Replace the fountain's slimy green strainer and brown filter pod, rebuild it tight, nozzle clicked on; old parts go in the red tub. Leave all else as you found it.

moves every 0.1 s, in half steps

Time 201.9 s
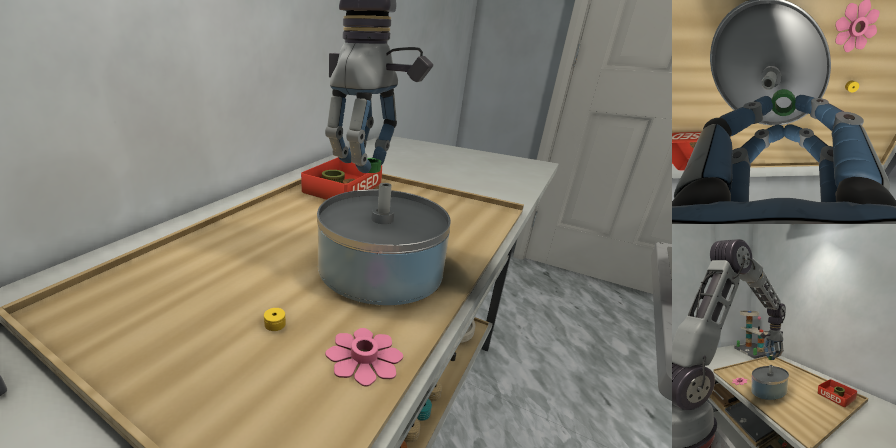C526 R508545390499600500444499417022t518481646i518519646m482506642r482494642e587435367

R531518511
R515526507502500498500
R504522502
hold
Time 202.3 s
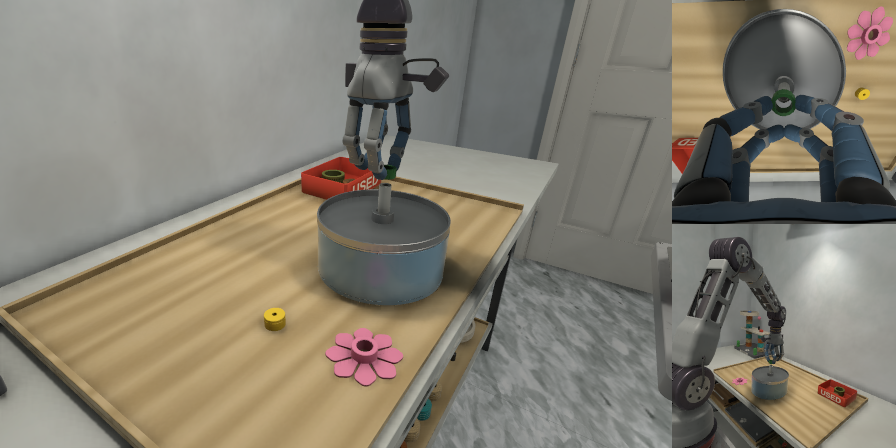C526 R512549391500600501444500417022t518481646i518519646m482506642r482494642e587434368

R500504500
hold
hold
R500504500
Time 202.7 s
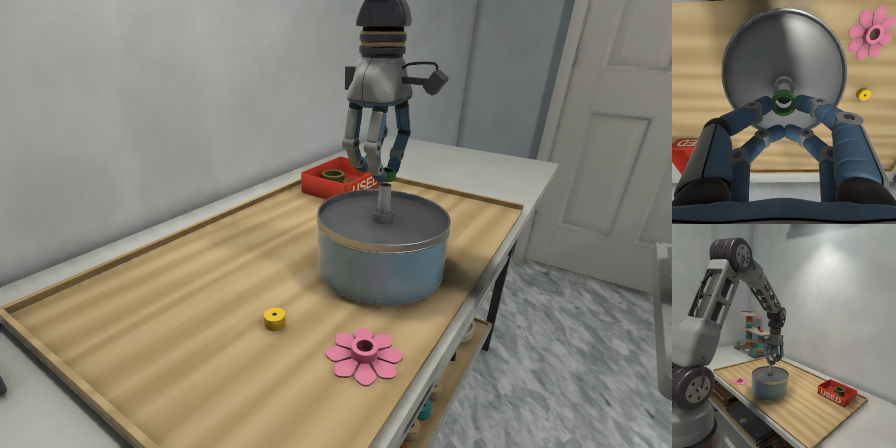C526 R512550391500600501444501417022t518481646i518519646m482506642r482494642e587434368

R500510500
R500516500
R500516500
R500512500
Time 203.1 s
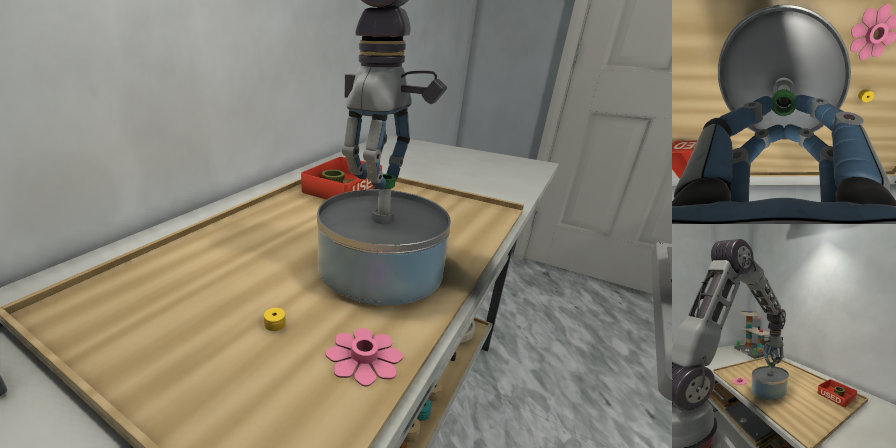C526 R512553391500600501444501417022t518481646i518519646m482506642r482494642e586435368

R500506500
hold
hold
R500500500
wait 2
R500516500
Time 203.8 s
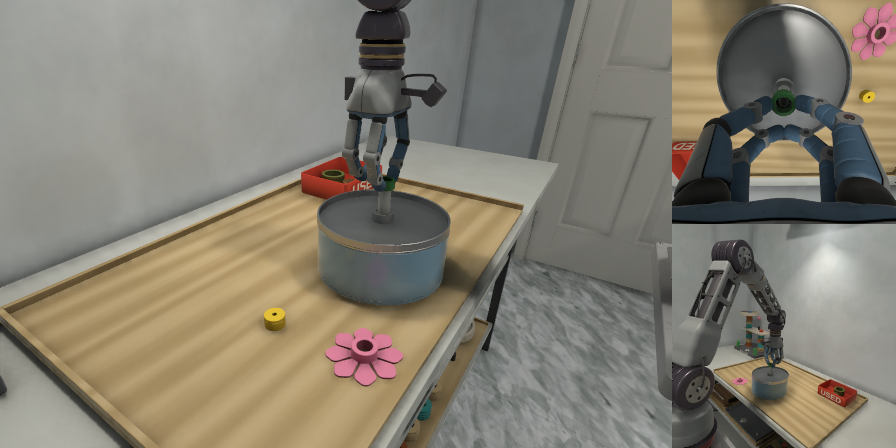C526 R512553391500600501444501417022t518481646i518519646m482506642r482494642e585435368

R500532500
R500544500
R502540500498504500500
R502526504500528500500
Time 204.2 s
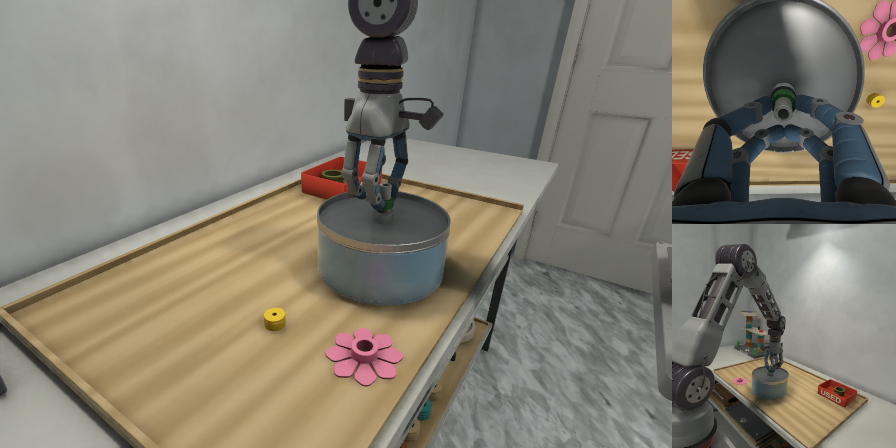C526 R512561391500600500444500417022t518481646i518519646m482506642r482494642e582438370

R507510507500560500500
R511504509500592500500
R515504509500614500500
R516504504502624500500
